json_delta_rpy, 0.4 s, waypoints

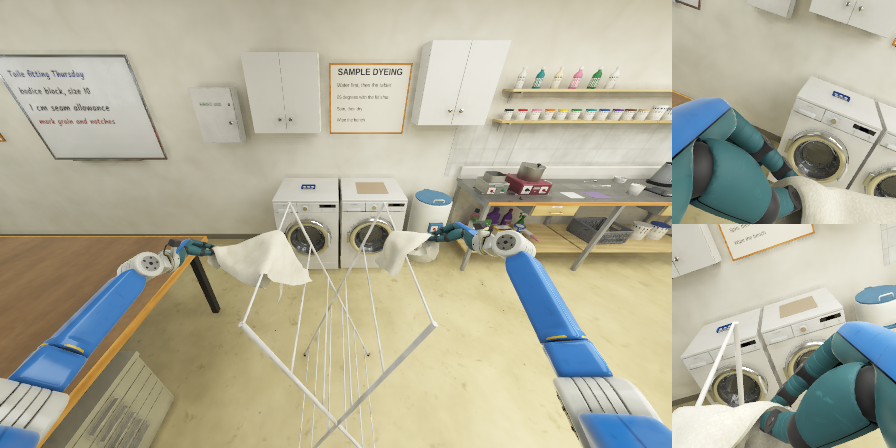R 748 -319 1310, 33 79 -51, 92 -38 0, 0, tips 16 40 123, 16 55 125, 6 45 63. L 756 422 1250, 51 -68 -53, -80 -60 0, 0, tips 14 -42 123, 17 -55 125, 6 -45 63. Base. Head 0 32. Camera 145 0 1743, 85 0 -53, 0 -100 0

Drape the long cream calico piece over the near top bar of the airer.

{"right": {"position": {"x": -0.2, "y": 3.2, "z": -62.0}, "rotation": {"roll": 2.4, "pitch": -1.1, "yaw": -3.6}, "thumb": {"thumb_x": 1.3, "thumb_y": 12.9, "thumb_z": -4.9}, "index": {"index_x": 3.1, "index_y": -14.8, "index_z": -6.2}, "middle": {"middle_x": 0.0, "middle_y": 0.0, "middle_z": 0.2}}, "left": {"position": {"x": -0.6, "y": -36.3, "z": -83.0}, "rotation": {"roll": 1.0, "pitch": 0.4, "yaw": 3.0}, "thumb": {"thumb_x": 2.6, "thumb_y": -13.3, "thumb_z": -5.1}, "index": {"index_x": 1.3, "index_y": 14.9, "index_z": -6.4}, "middle": {"middle_x": -0.1, "middle_y": -0.5, "middle_z": -0.4}}, "base": {"forward": 0.1, "left": 0.1, "turn_left": 0.0}, "head": {"pan": 0.1, "tilt": 0.0}}
